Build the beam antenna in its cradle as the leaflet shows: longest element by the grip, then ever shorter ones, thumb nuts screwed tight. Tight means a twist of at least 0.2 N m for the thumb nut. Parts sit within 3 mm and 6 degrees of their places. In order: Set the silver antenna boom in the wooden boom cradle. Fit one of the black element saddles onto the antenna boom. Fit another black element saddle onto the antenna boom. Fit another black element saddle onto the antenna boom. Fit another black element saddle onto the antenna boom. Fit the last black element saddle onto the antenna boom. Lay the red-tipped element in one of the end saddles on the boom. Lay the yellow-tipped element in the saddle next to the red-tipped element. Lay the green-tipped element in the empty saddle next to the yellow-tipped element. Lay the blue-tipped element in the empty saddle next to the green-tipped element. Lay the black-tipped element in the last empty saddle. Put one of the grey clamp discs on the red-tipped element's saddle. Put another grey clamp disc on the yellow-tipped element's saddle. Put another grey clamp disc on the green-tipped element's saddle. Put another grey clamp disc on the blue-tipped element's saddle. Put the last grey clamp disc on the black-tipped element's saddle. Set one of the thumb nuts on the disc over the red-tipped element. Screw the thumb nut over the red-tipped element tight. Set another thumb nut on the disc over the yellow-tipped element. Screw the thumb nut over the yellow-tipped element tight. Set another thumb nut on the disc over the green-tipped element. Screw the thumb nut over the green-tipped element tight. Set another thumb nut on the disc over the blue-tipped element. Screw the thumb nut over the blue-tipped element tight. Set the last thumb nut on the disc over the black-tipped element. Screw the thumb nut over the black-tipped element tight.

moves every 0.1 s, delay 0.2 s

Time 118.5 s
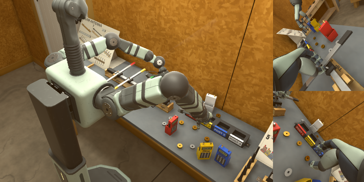C540 R575723450499600500567500574033t513517604i520562605m505562605r492534555e527620400 L540733515494600497432498573010t513473605i519449605m505451606r492465551e465652532

L498507500
L498507500t500491498i500503500r500499499
L498505500
L498502500t500492498
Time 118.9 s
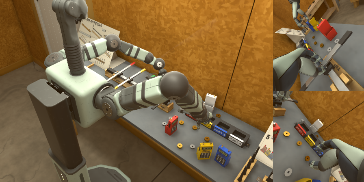C540 R575723450499600500567500574033t513517604i520562605m505562605r492534555e527620400 L541736515494600497432498573011t513473604i520449605m505451605r492465550e465655532

Lt500493498i500502499m500503499
Lt500495498i500501499
Lt499496499m500502500r500501501
Lt500498500m500501500r500500501
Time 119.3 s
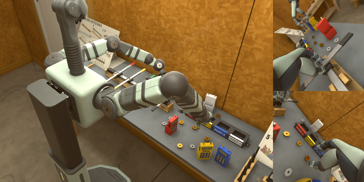C540 R575723450499600500567500574033t513517604i520562605m505562605r492534555e527620400 L541737515495600497432498573011t513473605i520450605m505451605r492464549e465655532

L498500500t500499500i500500501m499500500r500499500
Lt500499500m500499500r500499499
Lt500500499i500499500
L498500500t500501500i500498500m500498500
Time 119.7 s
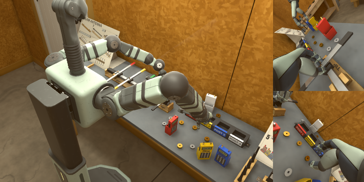C540 R575723450499600500567500574033t513517604i520562605m505562605r492534555e527620400 L541737515495600497432498573012t513475605i520449606m505451605r492464549e465655532

Lm500498500
L498499500t500504500i500494500m500494500r500501501
Lt500503500i500493500m500492501r500502503
L498493499t500502500r500501504
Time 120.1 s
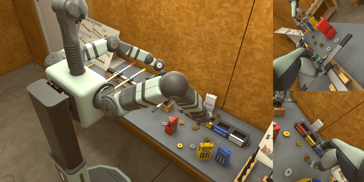C540 R575723450499600500567500574033t513517604i520562605m505562605r492534555e527620400 L541737515494600497432498573016t513476605i520447605m505449605r492464549e465655532

L497482499i500499500r500501505
L489479497t500499500m501500500
L473486492m500501500r500501503
L460493487i500501500e485464504
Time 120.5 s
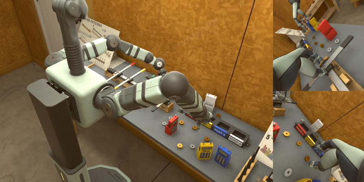C540 R575723450499600500567500574033t513517604i520562605m505562605r492534555e527620400 L540732515494600497432498573023t513478605i520443605m505442606r492466553e464649532

L453496484500500499500r500500501e481466508
L450498483
L449499484500501500500
L449500486501503500500t500503500i500497500m500498500
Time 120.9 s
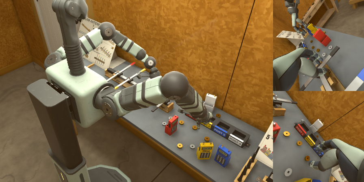C540 R575723450499600500567500574033t513517604i520562605m505562605r492534555e527620400 L520730508496600498432499573021t513477605i520444605m505443605r492466555e456633534

L449500490500506500500t500506500i500494500m500494500
L448499496500511500500
L448499503500516499500
L448500507500519499500m500499500
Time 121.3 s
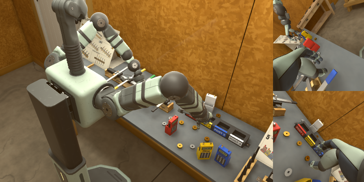C540 R575723450499600500567500574033t513517604i520562605m505562605r492534555e527620400 L498730504496600499439499579031t513482605i520439605m505439606r492466556e449623535

L447500509500520500500
L449500509500520500500
L449500510500521499500
L452504515500519499500
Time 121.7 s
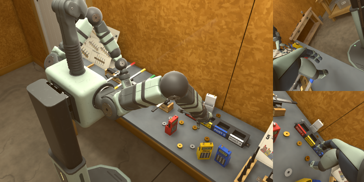C540 R575723450499600500567500574033t513517604i520562605m505562605r492534555e527620400 L478730508498600500461499592033t513483605i520438605m505438606r492466556e442619538

L458511524500514500500
L467517533500509500500
L477521539
L484521537500501500500
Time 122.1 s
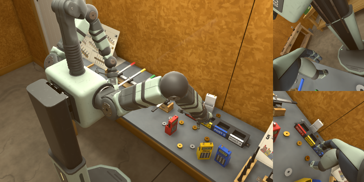C540 R575723450499600500567500574033t513517604i520562605m505562605r492534555e527620400 L457734519499600500486500599033t513483605i520438605m505438606r492466556e438620544

L489517529500501499500
L493510517
L496504506
hold
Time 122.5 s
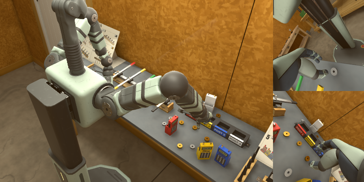C540 R575723451499600500567500574033t513517604i520562605m505562605r492534555e527620400 L453741531500600500488500599033t513483605i520438605m505438606r492466556e436627552

hold
hold
hold
L501510501
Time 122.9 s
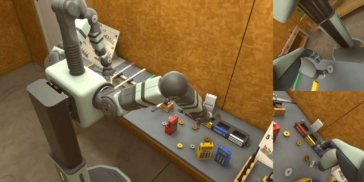C540 R575723450499600500567500574033t513517604i520562605m505562605r492534555e527620400 L452742532500600500488500599033t513483605i520438605m505438606r492466556e436627552

L502521501
L501523501
L500520501
L499515500500500500500
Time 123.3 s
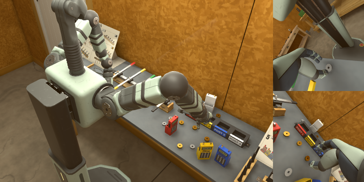C540 R575723450499600500567500574033t513517604i520562605m505562605r492534555e527620400 L453749532500600500488500599033t513483605i520438605m505438606r492466556e439634554

L498511499t500497500i500502500m500502500
L498506499t500494500i500505500m500506500
L499502500t500494500i500505500
Lt500497500i500503500m500503500
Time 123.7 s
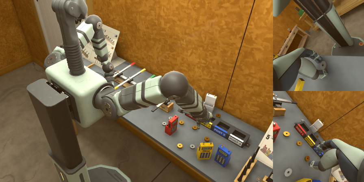C540 R575723450499600500567500574033t513517604i520562605m505562605r492534555e527620400 L453754532500600500488500599030t513482605i520440605m505440606r492466556e440639556

Lt501484496i499506499m500506498r500500499
Lt502473491i498512497m500511496r500500497
Lt502472490i498512496m500511495
Lt501484495i499508498m500507497
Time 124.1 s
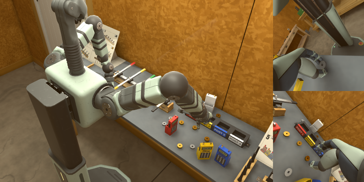C540 R575723450499600500567500574033t513517604i520562605m505562605r492534555e527620400 L453754532500600500488500599019t513476604i520444605m505445605r492466555e440639556

Lt501492498i500504499m500502499r500500498
Lt501494499m500501500r500500498
Lt501495499i500503499m500501500r500500498
R498501499500501499500 L498499500t500497499i500502499m499500500r500500498
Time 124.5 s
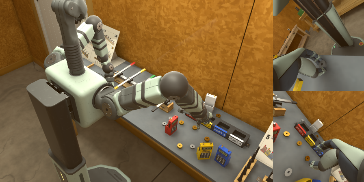C540 R575723450499600500567500574033t513517604i520562605m505562605r492534555e527620400 L453754532500600500488500599017t513475604i520444605m505446604r492466552e440639556

R495510495500506499500e505500509 L498490501500499500500t500498500i499502500r500499498
R492521490500511500500e511502519 L498478502500497500500r500499499
R489531486500516500500e517508524 L496466504500491500500m500501500r500499500
R486538483500520500500e521517520 L494457507500484500500i500504499r500500501
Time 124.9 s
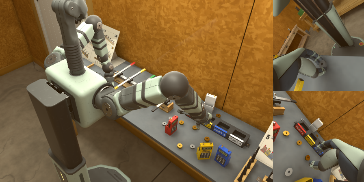C540 R574727449500600500571500570033t513517604i520562605m505562605r492534555e530620404 L453751532500600500487500599019t513476604i520443605m505445605r492466549e438634555

R488533485500518500500 L494452508500480500500i500503499
R491523488500513500500 L494451511499478500500r500500501
R494511493500507500500 L496457517499473500500t501498499i500502500r500500502
L500466525500468500500
